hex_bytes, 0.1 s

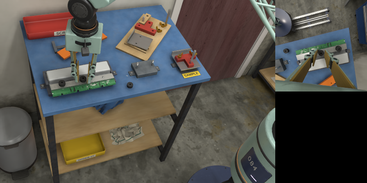R -73 918 814, 0 100 0, -100 0 0, 34. Camera 1869, 12 76 63, 99 -15 0

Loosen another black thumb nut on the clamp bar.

8008008008008009F9CE9
